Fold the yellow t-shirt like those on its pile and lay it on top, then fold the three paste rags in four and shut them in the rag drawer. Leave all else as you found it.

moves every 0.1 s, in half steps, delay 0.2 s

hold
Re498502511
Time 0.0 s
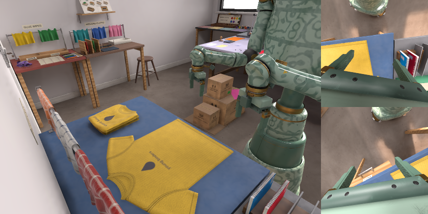C530 R548626509500600499532499405110e620579514 L580612403501600500532500405110e648571385

R500498500e496504529
Re497504537
L502498501
hold
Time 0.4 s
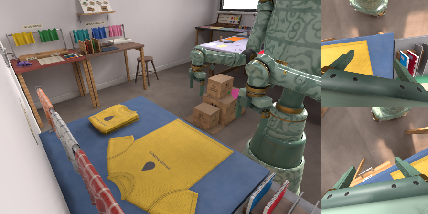C530 R548626509500600500532500405110e619580519 L580612403501600500532500405110e648571385

hold
hold
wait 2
B503501497
R500500500 B506501493
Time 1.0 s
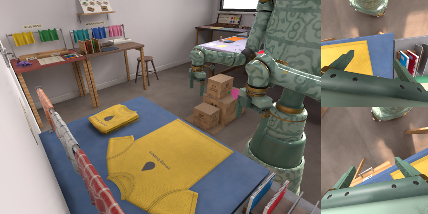C530 R549626509500600499532499405110e619580519 L580612403501600500532500405110e648571385

B510502488
B514503484
B517504480
B520505477
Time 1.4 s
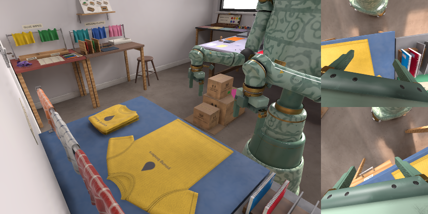C530 R547626511500600499529499404110e617580519 L575612404501600500529500404110e641571383

B523505474
B525505471
B527505468
B529506466
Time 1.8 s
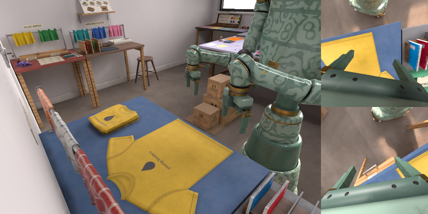C530 R541626515500600499521499402110e612580517 L560612406501600500521500402110e625571380

B530507466
B530506465
B530506465
B530506466
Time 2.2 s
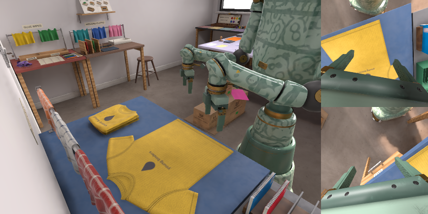C530 R535626521500600499512499401110e605580516 L544612411501600500512500401110e604571379

B529506467
B527506469
B525505471
B523505474
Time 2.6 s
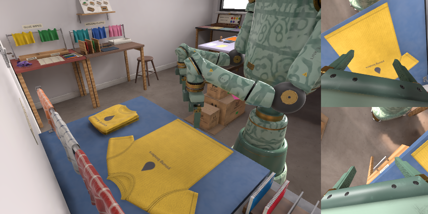C530 R528626529500600499500499400110e598580516 L524612418501600500500500400110e583571379

B520504478
B516503481
B513503484
B509502489
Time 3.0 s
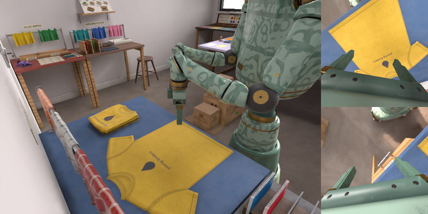C530 R524626533500600499494499400110e594580516 L514612423501600500493500400110e568571381

B505501494
hold
hold
hold
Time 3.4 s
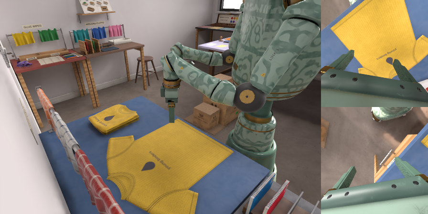C530 R523626536500600499491499400110e592580516 L509612426501600500491500400110e564571382

B502501497
B507502491
B513502484
B518503477
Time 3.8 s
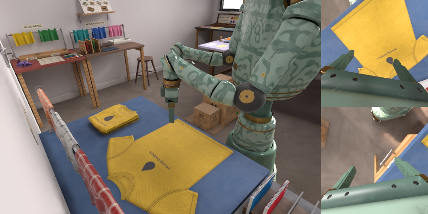C530 R523626536500600499490499400110e592580516 L509612427500600500490500401110e562571382

B522504473
B525505470
B526505468
B525505469
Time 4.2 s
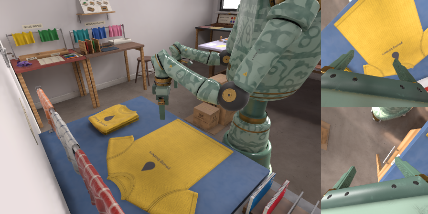C530 R521626542500600499483499401110e587580518 L498612434500600499483500402110e546571386

B522505473
B518504478
B513502484
B506501492
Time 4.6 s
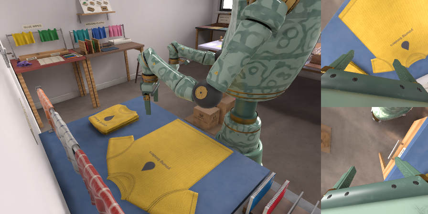C530 R518627549500600499474499403110e582580519 L486612444501600499474500403110e531571391

hold
hold
hold
hold
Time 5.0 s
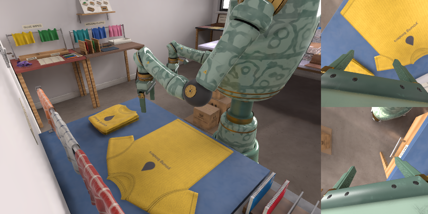C530 R518626551500600499472499404110e582580519 L483612446500600499472500404110e528571392

hold
hold
R506494463500488500493 L484500478500488500493
R509488426500476500487 L467500458500476500487
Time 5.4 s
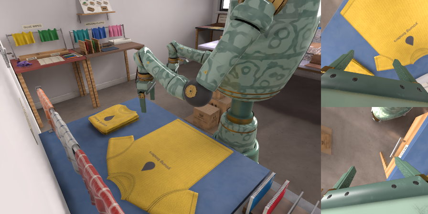C530 R518626551500600499472499404110e582580519 L483612446501600499472500404110e528571392

R510486413500472500500e532508472 L461500450500472500500
R511486414500472500493e530506478 L461500450502472501493
R511488417500474500500e527504487 L463500452502472501500
R510488416500474500493e523504491 L463500452500472500493
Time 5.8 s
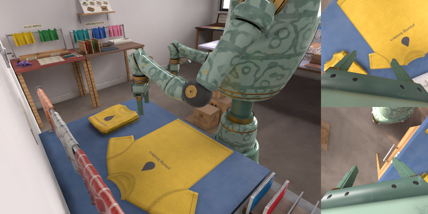C530 R520624536500600500489500401090e588581513 L476612438501600500489500401090e527569388

R511486414498472499500e520504499 L463500452499474502500
R511486414498472499493e514502499 L463500452499474502493
R510488416500472500500e510500495 L460500452500472500500
R510488416500472500494e504500498 L461500453500472500494
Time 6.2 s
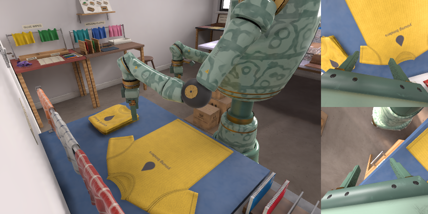C530 R522621517500600500510500401076e593582512 L468612427500600500510499400076e525567384

R510488416498472499500e498500496 L463500452502474501500
R510486416498472499493e493500496 L461500450500472503493
R510486413500474500500e487498499 L463500452499472502500
R510486413500474500493e483496498 L463500452500472500493
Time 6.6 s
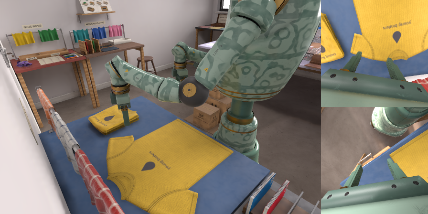C530 R525618498500600500531500405063e593582511 L459613416500600500531500405063e522564382

R510486416498472499500e476496497 L461498453500472500500
R510486416498472499493e470496498 L463500452499474502493
R510486416498472499500e462492498 L463500452500474503500
R509488420498474499500e457490500 L464500456502474501500
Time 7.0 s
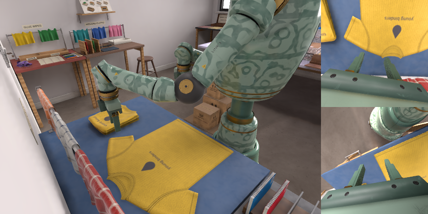C530 R527615479500600500550500414049e588581510 L451613405501600500551499414049e517560381

R505492451499486502500e472492502 L478498473499484502500
R502496486499496502500e490498502 L494498492
hold
R502500501498500499500
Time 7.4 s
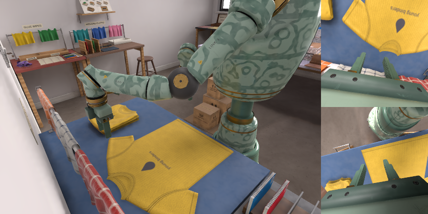C530 R529613465500600501563501422049e582580510 L444613397500600500563500422049e515557381

hold
R498508499e500506500 L500508500e500508503
R500520500e500520500 L500522500e499524504
R502534501e499536502 L502536501e500540503
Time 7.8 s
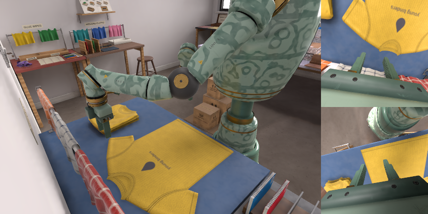C530 R529613466500600500563500422049e582580510 L444613397500600500563500422049e515558381

R500546500e501544498 L502546501e500548503
R500550500e505544494 L500550500e500548506
R500546500e503542497 L500546500e499546504
R500540500500500500500e499540502 L500538500500500500500e499544502
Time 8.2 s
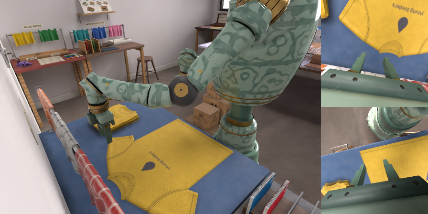C530 R529622466500600500563500422049e583589509 L445623398500600500563500422049e515568382

R502538501e497540503 L502536501e499544502
R500536500e497540503 L502538501e500544500
R500536500e496540502 L501538498e498544499
R500536500e497540503 L501536498e498544499
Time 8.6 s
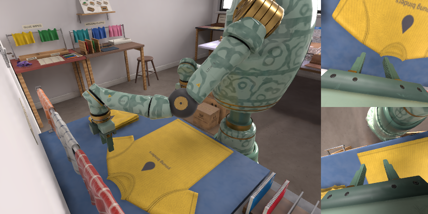C530 R529632466501600500563499422049e582598510 L445632398500600500563500422049e515578382

R502538501e497542503 L500538500e499546502
R500538500e496542505 L500538500e499546502
R500534500e492540506 L502534501e498546499
R501524498e484540512 L500522500e498544499
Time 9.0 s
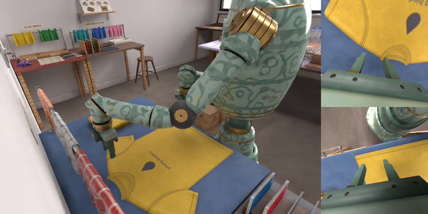C530 R529640466500600500563500422049e581607510 L445640397500600500563500422049e515588382

R501512498e485524511 L500508500e498528499
R499502502 Le500508500
hold
hold
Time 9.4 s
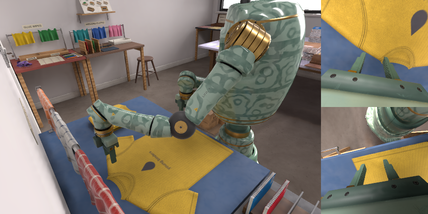C530 R529644466500600500563500422049e579612513 L444644398500600500563500422049e515594381

hold
R503514500 L503514500
R505526497 L506526500
R507530495e523504488 L506530500
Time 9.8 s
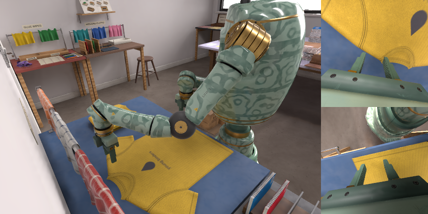C530 R529645466500600500563500422049e580612512 L444645398500600500563500422049e515594382

R505532497e516502500 L506532500
R506532500e516502500 L507532501
R507528498e513502501 L506528500
R504516498500500503500e506502502 L503516500502500501500
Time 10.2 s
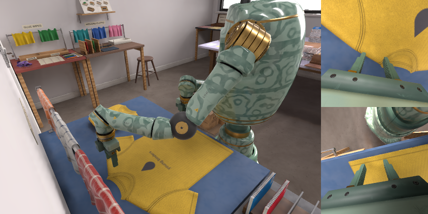C530 R530652465501600500563500422049e584613510 L446652398500600500563500422049e516595382

Re502500501 L502506501
R500500500
hold
hold
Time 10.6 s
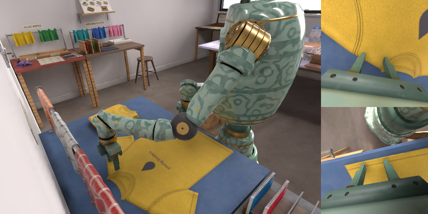C530 R530655465500600500563500422049e585613510 L446655398500600500563500422049e517595382

R500502500 L500502500
R500504500 L500504500
R500504500 L500504500
R500504500 L501504498
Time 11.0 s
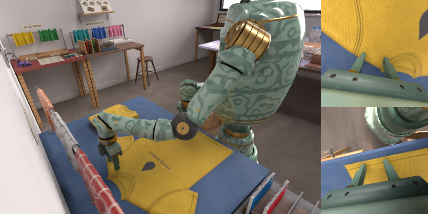C530 R530655465500600500563500422049e585613510 L446656398500600500563500422049e517595382

R502506501 L501504498
L500506500
L499506502
L500504500
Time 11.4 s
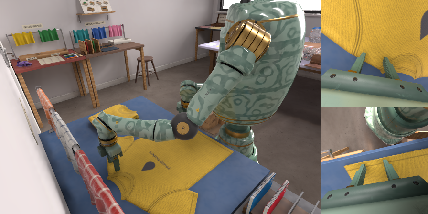C530 R530656465499600500563500422049e586613510 L446657397500600500563500422049e517595382

hold
L500504500
hold
R500506500
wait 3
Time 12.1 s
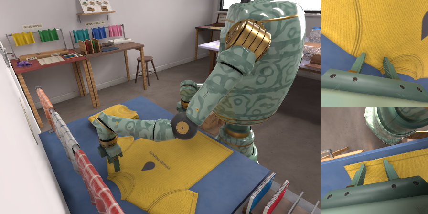C530 R530656465500600500563500422049e586613510 L446657398500600500563500422049e516595382

R502504501
R502504501500500500494 L500504500500500500494
hold
L502506501
hold
R500506500503500500493 L502504501500500500493
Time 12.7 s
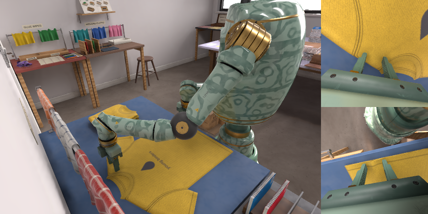C530 R530656465500600499563499422044e586613510 L446657397500600500563500422044e516595382

hold
R499504502500500500493 L500506500502500501493
hold
R502504501500500500493 L500506500501500498493
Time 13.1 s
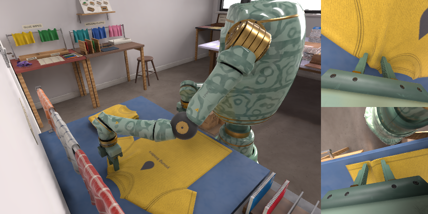C530 R530656465500600500563500422030e586613510 L446657398500600499563500422030e516595382

hold
R502504501502500501493 L500506500500500500492
R502506501
R500506500501500498493 L503504500500500500493
